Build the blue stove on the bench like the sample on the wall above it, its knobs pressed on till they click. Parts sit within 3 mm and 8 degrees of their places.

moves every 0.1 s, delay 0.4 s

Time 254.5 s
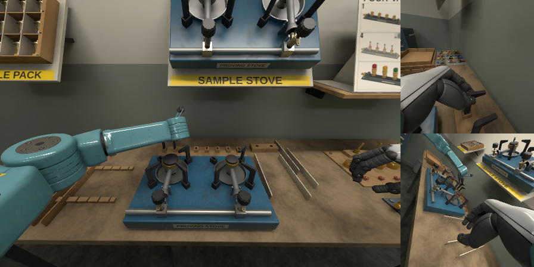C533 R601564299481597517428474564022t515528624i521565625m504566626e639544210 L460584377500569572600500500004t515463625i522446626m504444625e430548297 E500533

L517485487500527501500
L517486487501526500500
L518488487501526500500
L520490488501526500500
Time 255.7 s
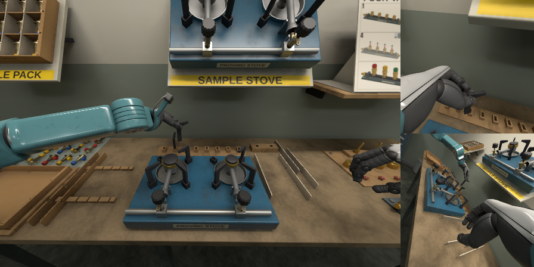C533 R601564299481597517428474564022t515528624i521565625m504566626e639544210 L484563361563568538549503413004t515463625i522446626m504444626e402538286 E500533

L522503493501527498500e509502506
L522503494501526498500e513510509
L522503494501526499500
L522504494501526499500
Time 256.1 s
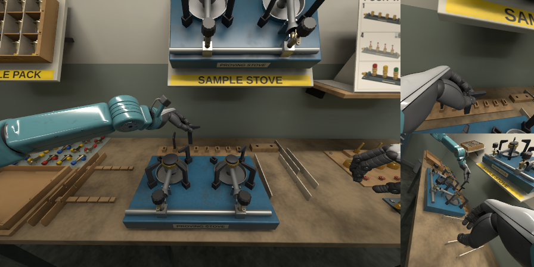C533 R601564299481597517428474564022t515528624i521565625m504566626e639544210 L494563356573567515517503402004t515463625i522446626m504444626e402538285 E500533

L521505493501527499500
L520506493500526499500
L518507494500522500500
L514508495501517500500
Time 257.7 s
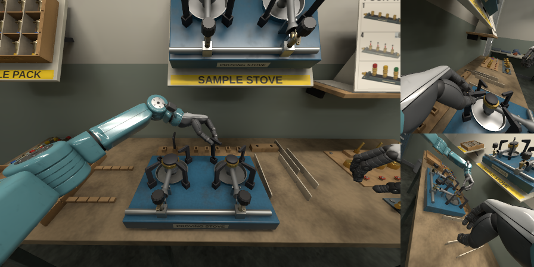C533 R601564299481597517428474564022t515528624i521565625m504566626e639544210 L515570347557565450431506428004t515463625i522446626m504443626e429553297 E500533

L502503500499497503500
L501503501499498502500
L501506500499499502500
L501508500
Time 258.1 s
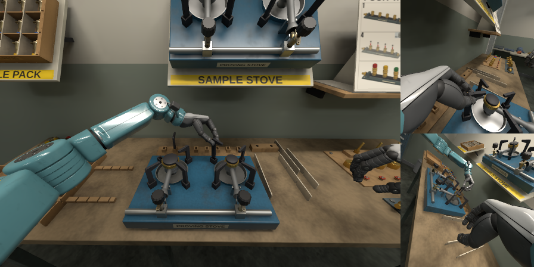C533 R601564299481597517428474564022t515528624i521565625m504566626e639544210 L516570348557566450433502426004t515463625i522446626m504443626e430552297 E500533

L500505500
hold
hold
hold
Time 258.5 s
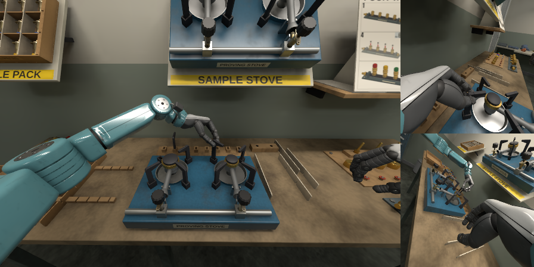C533 R601564299481597517428474564022t515528624i521565625m504566626e639544210 L517573348556567451435498424004t515463625i522446626m504443626e430551297 E500533

L500500500m501504498
L500503500
L500508500e499501499
L500510500
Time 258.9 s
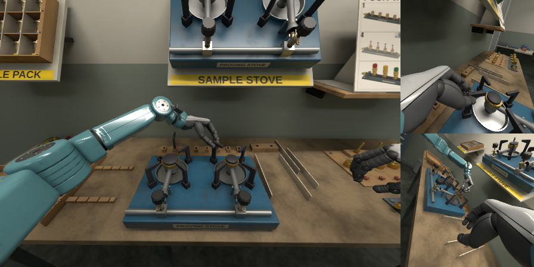C533 R601564299481597517428474564022t515528624i521565625m504566626e639544210 L517574348556567451435498424004t515463625i522446626m504443626e430552297 E500533

L499508500
L500506500
hold
hold
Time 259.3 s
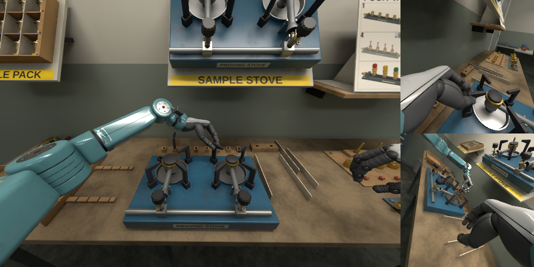C533 R601564299481597517428474564022t515528624i521565625m504566626e639544210 L517576348556567451435498424004t515463625i522446626m505444625e430552297 E500533

hold
L500499500t501495499i499503499m500502499
L500498500t501500500i500501500m500501500
L500494500t500501500i500499500m500499500
L500490500t500501500i500498500m500498500
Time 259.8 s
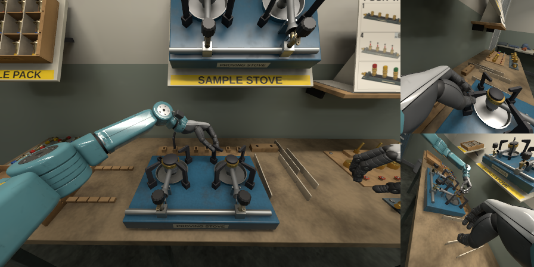C533 R601564299481597517428474564022t515528624i521565625m504566626e639544210 L517578348556567451435498424004t515463625i522446626m505444625e430553297 E500533

L500487500t500501500i500497500m500497500
L500485500t500502500i500497500m500497500
L498486500500498499500t500507500i500490500m500492500
L496488501500495499500t500508499i500489499m500491500
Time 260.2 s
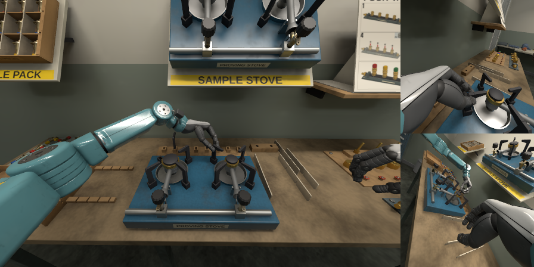C533 R601564299481597517428474564022t515528624i521565625m504566626e639544210 L517577348556567451435498424007t515465625i522445626m505443626e430553297 E500533

L490493505500487500500i499492499
L484498508501480501500e467489491
L481501509501476501500e465484489
L481503509501475501500e469480488
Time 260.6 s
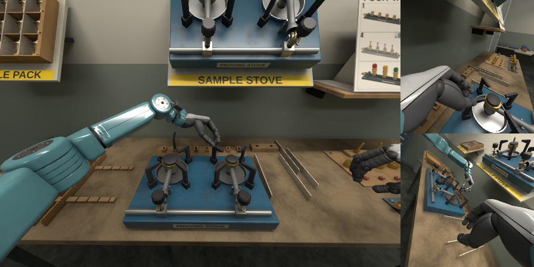C533 R601564299481597517428474564022t515528624i521565625m504566626e639544210 L517571348556567452436498423014t515468625i522440626m505439626e429550297 E500533

L482505509500474501500
L482505508500474501500
L482505508500475501500
L483505509500475501500
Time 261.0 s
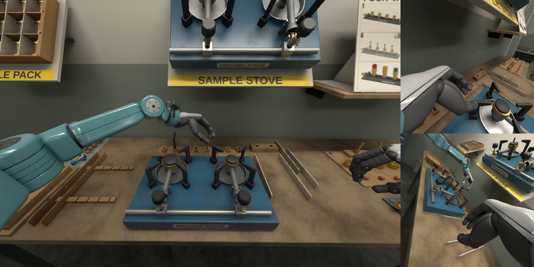C533 R601564299481597517428474564022t515528624i521565625m504566626e639544210 L511570352566568469459499409027t515474624i521432625m505432626e417546294 E500533

L483504510500474501500
L483503510500473502500
L484503510500473502500
L485503511499474501500e512498506
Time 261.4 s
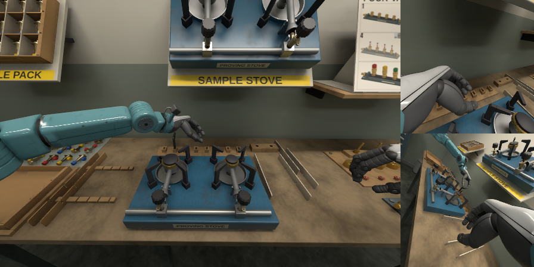C533 R601564299481597517428474564022t515528624i521565625m504566626e639544210 L503572356572569496495499400027t515474624i521432625m505432626e409536289 E500533

L486502511499474501500
L485501510499474502500
L485501510499475502500
L486501510499475501500
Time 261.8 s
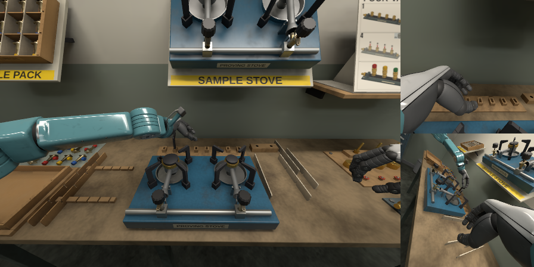C533 R601564299481597517428474564022t515528624i521565625m504566626e639544210 L496574361566571523534500406027t515474624i521432625m505432626e409537290 E500533

L486502510499474501500e526498509
L486502511499474502500e528497508
L486501511499474502500e530500508
L485503511498475501500e530502507
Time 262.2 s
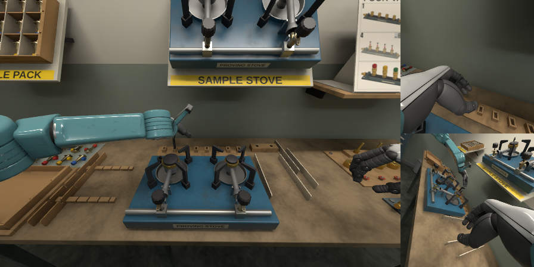C533 R601564299481597517428474564022t515528624i521565625m504566626e639544210 L488574366552573545567499425027t515474624i521432625m505432626e416536293 E500533

L485505512498475501500e532503506
L486505511499476501500
L489507508499480501500
L492509506499485500500
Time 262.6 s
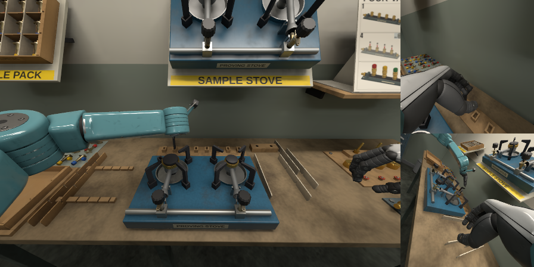C533 R601564299481597517428474564022t515528624i521565625m504566626e639544210 L481575372529574560590500456027t515474624i521432625m505432626e428535296 E500533

L495510504499490500500
L497508503500495500500
L499506502
hold
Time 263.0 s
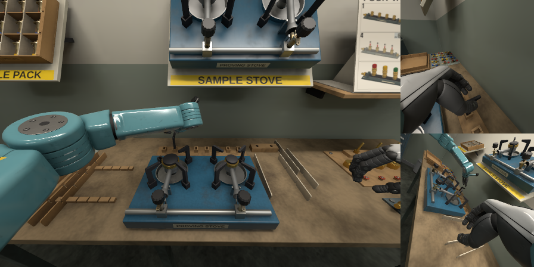C533 R601564299481597517428474564022t515528624i521565625m504566626e639544210 L474577376507576565599500490027t515474624i521432625m505432626e440537298 E500533

L500501500
hold
hold
L500503499t500496500i500505500m500506500
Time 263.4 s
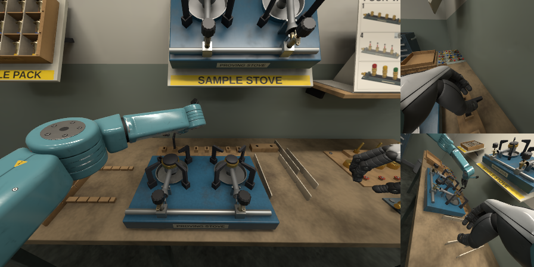C533 R601564299481597517428474564022t515528624i521565625m504566626e639544210 L473581378501576564600499499027t515474624i521432625m505432626e445540299 E500533

L500506499
L499509499t500496500i500505500m500506499
L499512499t500496500i500505500m500506499
L500513500i500505500m500505500
L500512500t500497500i500505500m500504500
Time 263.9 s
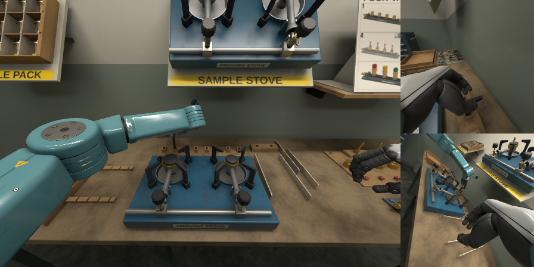C533 R601564299481597517428474564022t515528624i521565625m504566626e639544210 L473582378501576565600500499026t515473624i521433625m505433626e445541299 E500533

L500508500t500497500i500505500m500504500
L500505500t500496500i500506500m500505500
L500503500t500496500i500506500m500505500
Lt500501500m500502500
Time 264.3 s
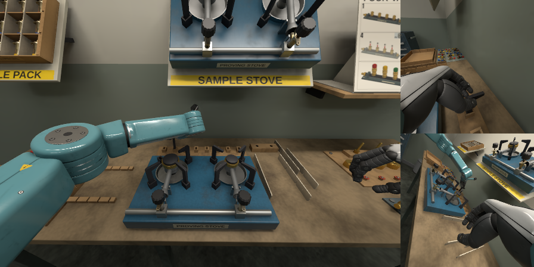C533 R601564299481597517428474564022t515528624i521565625m504566626e639544210 L472586377501576564600500499014t515469624i521439626m505440625e444543299 E500533

Lt500496499i500503498m500500499
Lt500491497i500504497m500501498
Lt500489497i500504498
Li499506498m500503499
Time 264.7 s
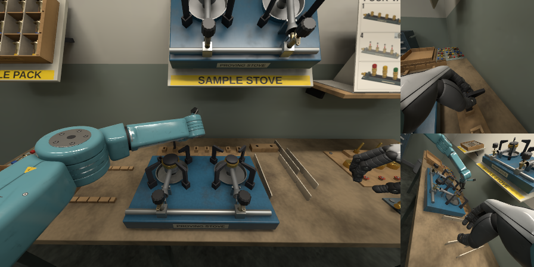C533 R601564299481597517428474564022t515528624i521565625m504566626e639544210 L472589377501576565600500499006t516466624i521445626m505445626e445545299 E500533

L500499500
L500493500t501492498
L500487500e501491501
L500482500e500487500
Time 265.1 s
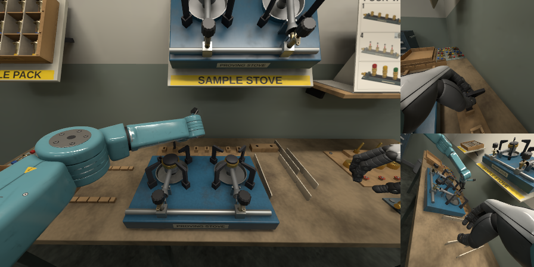C533 R601564299481597517428474564022t515528624i521565625m504566626e639544210 L472589377501576565600500499005t515465624i521446625m505445625e444545299 E500533

L500478499500503501500
L497476495500512500500
L495475492500522500500
L493479490500526500500
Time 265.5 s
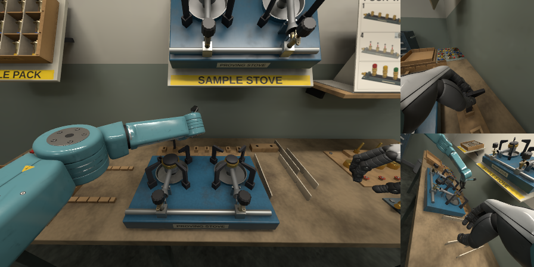C533 R601564299481597517428474564022t515528624i521565625m504566626e639544210 L472587377501576564600500499004t515465624i521446626m504445625e444543299 E500533

L494484489500526500500e451486487
L495488490500526500500
L495490490499526500500
L494491490499526500500
